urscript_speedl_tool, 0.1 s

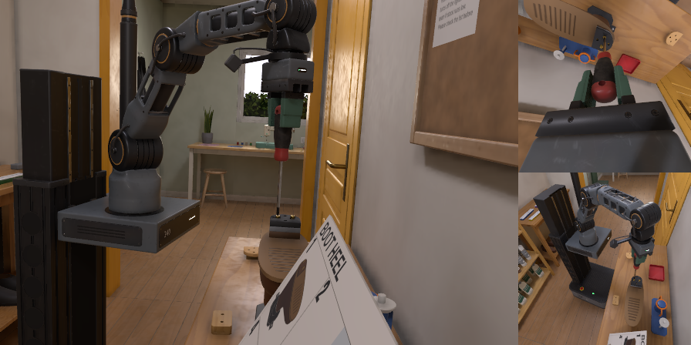R 46 12 768, 0 100 -1, -48 1 88, 31. Base. Camera 390, 1 14 99, 100 -5 0

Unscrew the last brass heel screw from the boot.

speedl(in_tool([-0.004, 0.001, 0.026, -0.02, 0.01, -0.29]), a=5)
rq_move(197)
set_base([0.000, 0.000, 0.00])
